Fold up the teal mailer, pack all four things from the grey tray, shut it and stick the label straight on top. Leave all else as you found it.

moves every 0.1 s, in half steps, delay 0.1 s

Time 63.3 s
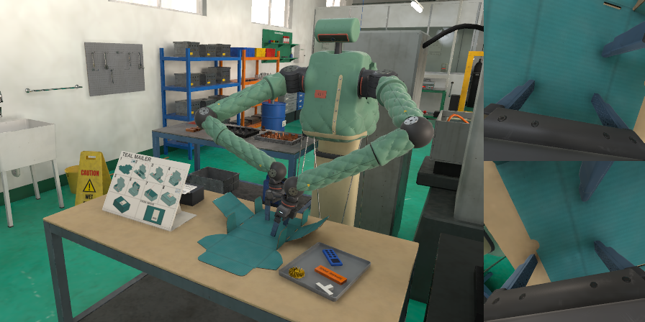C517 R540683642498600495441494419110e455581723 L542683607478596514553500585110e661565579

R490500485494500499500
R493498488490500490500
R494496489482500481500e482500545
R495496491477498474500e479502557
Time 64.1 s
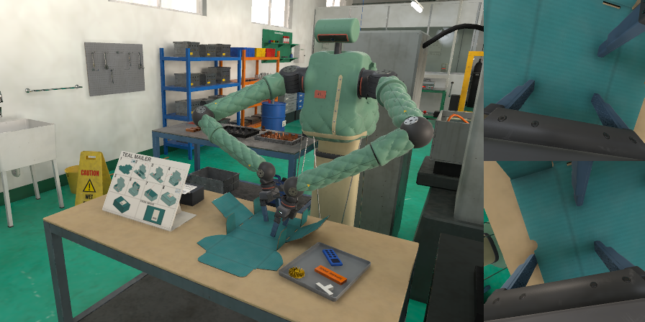C517 R539683639517597483443496418110e451581735 L542683606478596514553500585110e662565579

R508466491470480521500
R504460492470490523500
R498456491472498522500
R493454485479504522500
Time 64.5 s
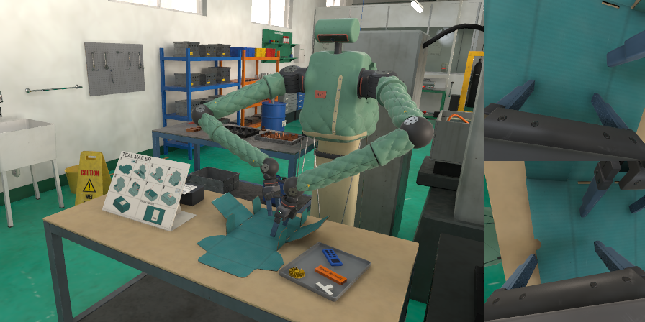C517 R541678638510594468460475412110e450580737 L542683606477596514552500585110e661565579

R487458477489508519500
R479464466504512512500
R472472458519514505500
R467482452528514501500 L506518508
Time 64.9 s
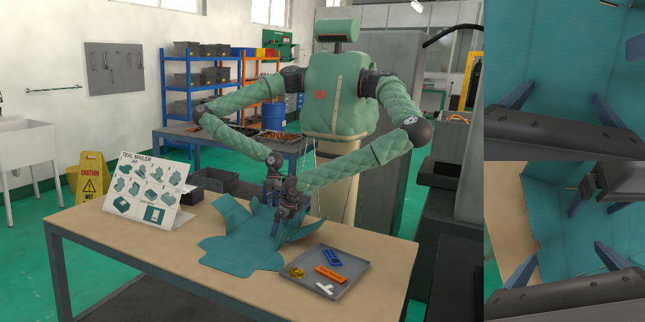C517 R539670636498593463460465415110e450579735 L542683606478596514552500585109e661565579

R469490453534514499500
R472504461536514497500
R476518466535512496500
R479536473526510495500e524510453
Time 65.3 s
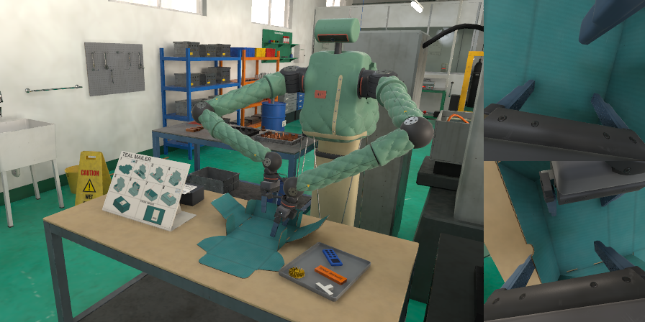C517 R533668628497598482452483414110e453574723 L542683606477596514552500585109e661565579

R484550480517506492500e523520467
R491552489509504495500
R496544495505502496500
R500530500
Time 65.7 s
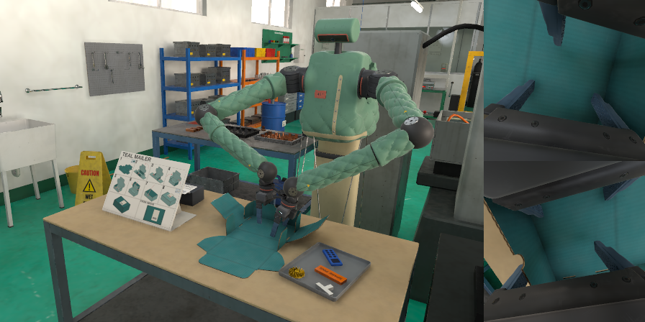C517 R529678623502600500447501416110e457577716 L542683606477596514552500585109e661565579

R498522501
R501514502500500500500
R501512502
R503514500
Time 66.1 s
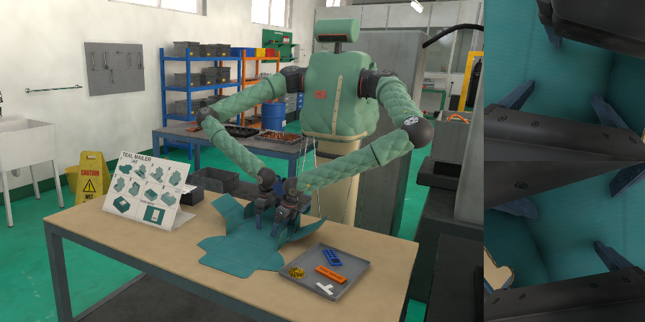C517 R529683623502600501446502416110e458579716 L542683606477596514552500585109e661565579

R501516502
R501516502
hold
hold
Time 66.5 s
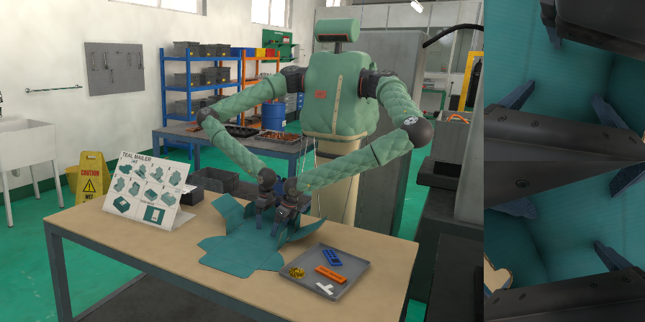C517 R529684623501600499446500416109e458580716 L542683606477596514552500585109e661565579

L503508500500498500500
L501500494500496500500
L499488493500496500500
L499474493
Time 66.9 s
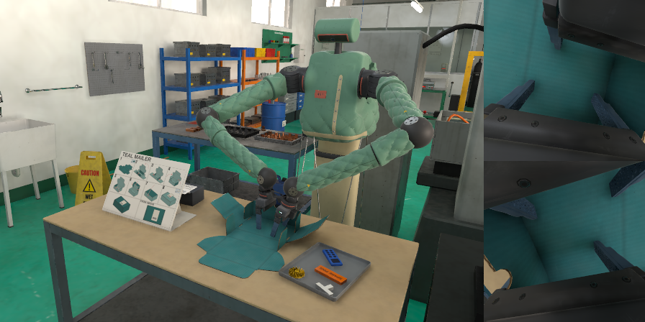C517 R529684623501600499446499416109e458580716 L542683606477596514551500586110e662565579

L497454490499498498500e493474495
L497444480496500495500e485464494
L491456456493500491500e472468497
L488480433489500483500e454484503
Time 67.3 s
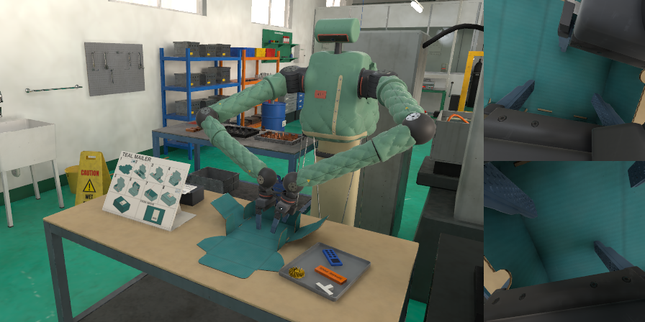C517 R529684623500600498446499416109e458580716 L541676602478597513550500586110e662560578

L486494420490500480500e444488506
L483494417490500480500
L493498419488500481500
L503498426489500483500
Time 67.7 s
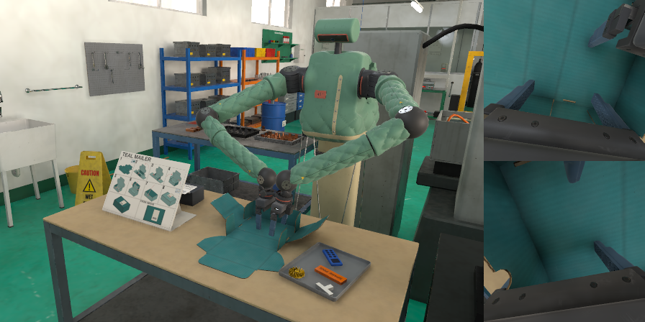C517 R529684623500600498446499416109e458580716 L538673587490599506550500586110e653555578

L529498439491500489500
L549498462495500494500e518496496
L549498492e522496496
L530494519e512502499
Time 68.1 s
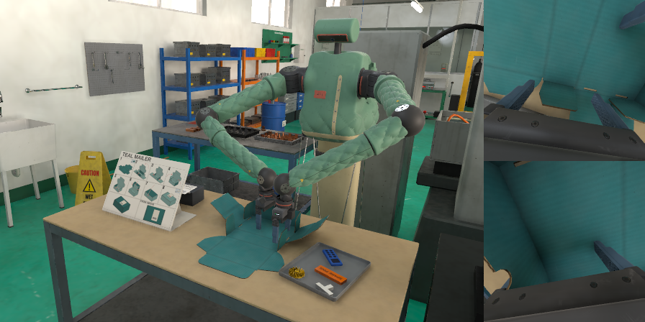C517 R529684623501600498446499416109e458580716 L541673575499600501550500586110e653553578

L521490530e504500499
L514482527
L513474530
L517470538
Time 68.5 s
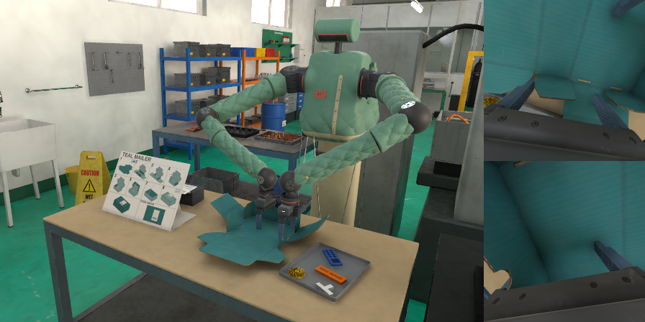C517 R529684623500600498446499416109e458580717 L547671578499600499550501586110e656550577

L522470544
L525476549
L525482552e509494498
L525488552504500499488e504498499
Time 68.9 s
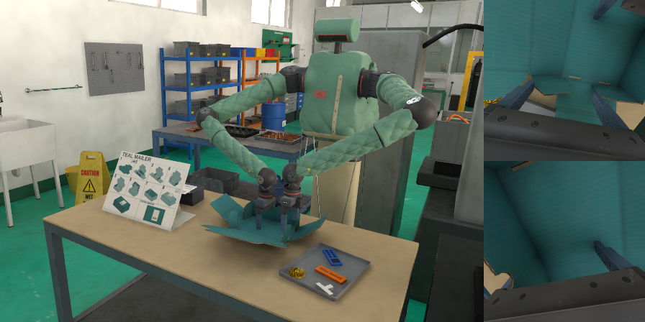C517 R529684623501600498446499416109e458580717 L550665585498600498550502586110e661546576

L522496544
L521504540503500498476
L517510535
L513514530505500496491
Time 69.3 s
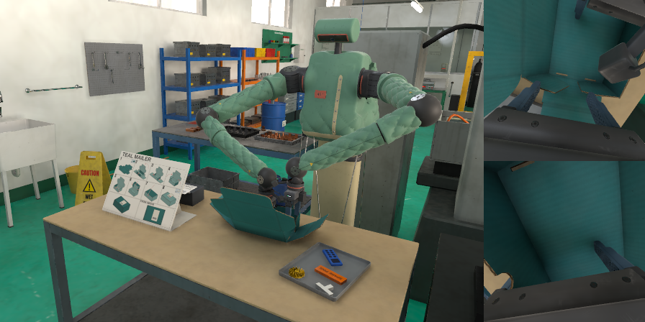C517 R529684623501600498446499416109e458580716 L554663593498600498550503586086e663544575

L513518526
L510520523503500498494
L505520516
L500518513504500499493
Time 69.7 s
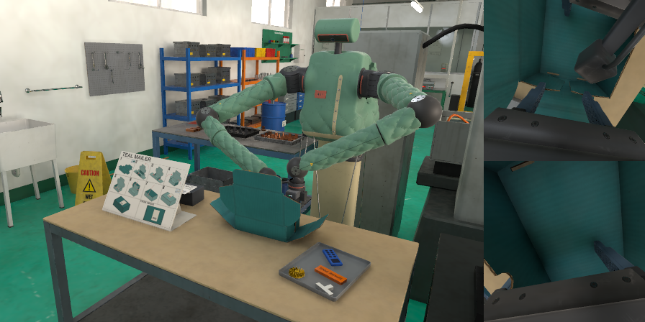C517 R529684623501600498446499416109e458580716 L556664598499600499550502587071e664545576

L499518506
L500518503502500499492
L501520502
L501516502502500499494
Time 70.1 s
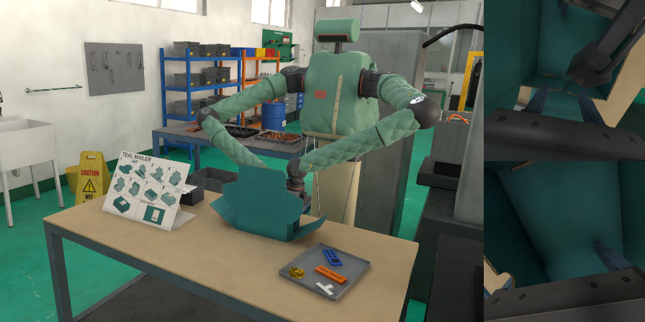C517 R529684623501600498446499416109e458580716 L556666599499600500550501587055e663547576

hold
L502514499
hold
hold
R507510509
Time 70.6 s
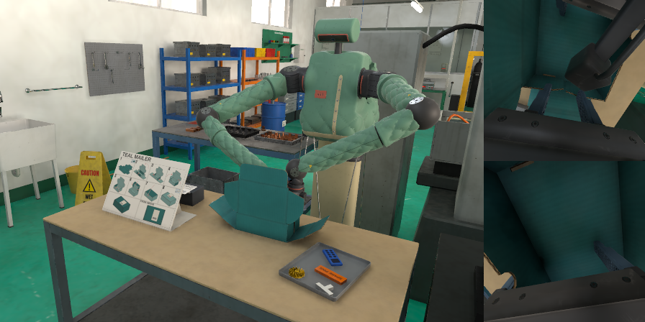C517 R529684623501600499446499416109e458580716 L556666600500600500550500587049e662547576

R510504515508498497500
R506492511505490496500
R502474506502482499500
R497436500500486500500e489462493
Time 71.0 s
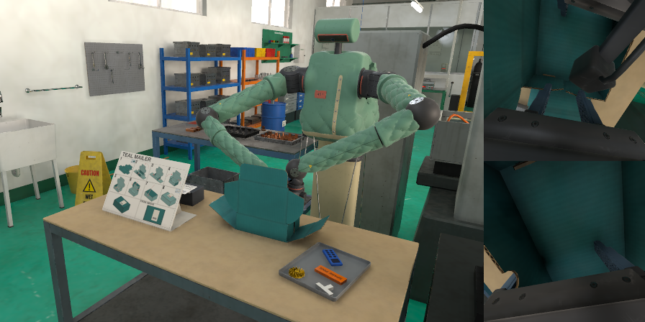C517 R529683624501600500448500415110e458580716 L556666600500600501550499587048e663547576

R498404501e483448498
R499392506502502499500e481448505
R495396509502508499486e480456513
R465418520502526496500e474466535
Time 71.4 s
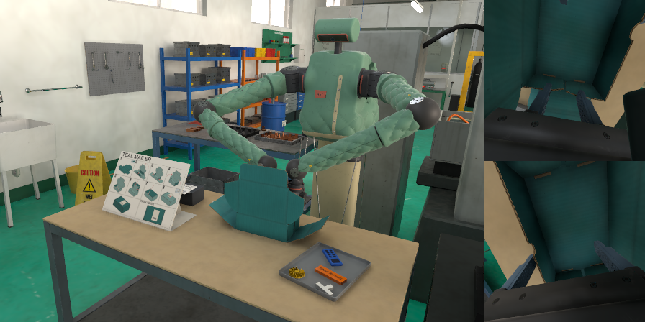C517 R529667624501600499453500412109e454570718 L556666600500600501550500587048e663547576

R433448532501544494471
R415474544502556493500
R409484546502560493486
R409490546502562493500e474494584
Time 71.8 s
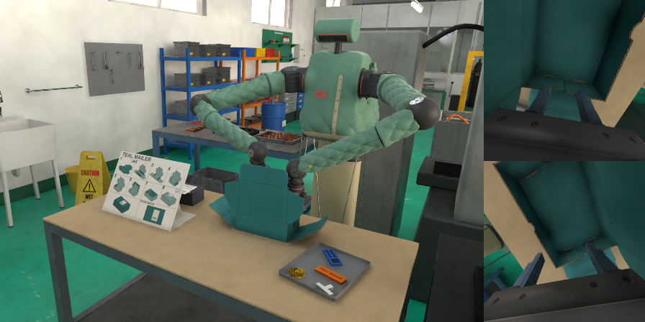C517 R517655629504600499431502427080e447565730 L556666600500600500550500587048e663547576

R409490543501562494485e477490581
R409488543502562493500e480490579
R411488542502562493486e485494578
R411488542502562493500e488494575
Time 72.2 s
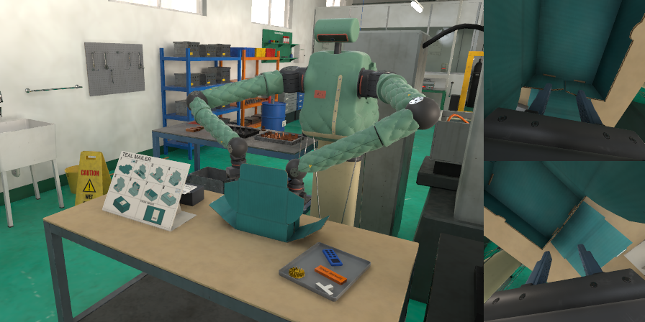C517 R498653638508600498407507464051e442562749 L556666600500600500550500587048e663547576

R412490541501560494484e492494567
R413500538501560494500e494496563
R415514534502560493488e497498551
R430542521502554493500
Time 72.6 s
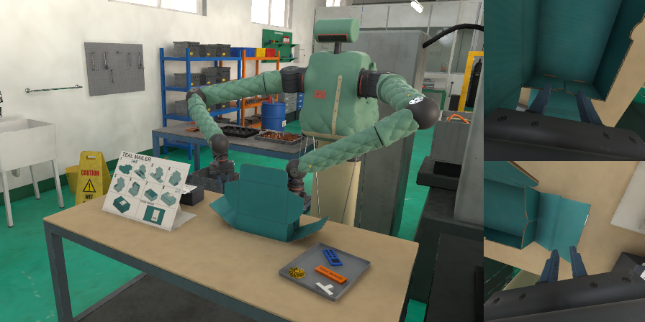C517 R479652647511599494401512507021e440560766 L556666600500600500550500587048e663547576

R445568507502546493492
R464588496502536493500
R477588490501528494500
R493574491498516494500
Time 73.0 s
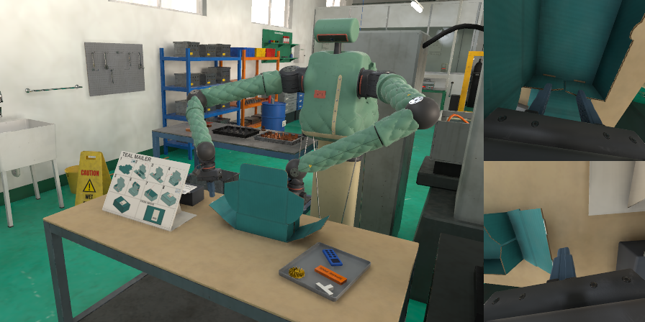C517 R467665649515599492410517539000e440564770 L556666600500600500550500587048e663547576

R502550496496506495500
R504524499498500497500
R506508501e502506483
hold
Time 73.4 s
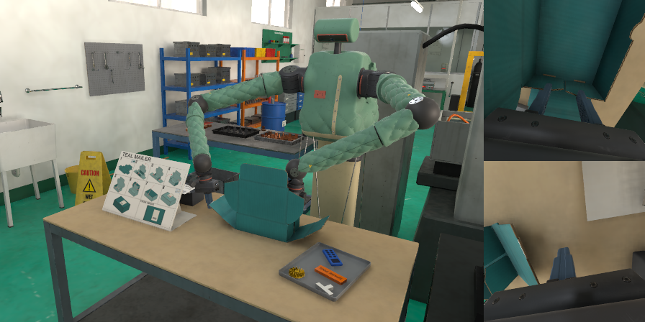C517 R466677648518598490413521546000e442570768 L556666600500600500550500587048e663547576

hold
R518492491497500492500
R535486483492500486520
R535470483490500480500
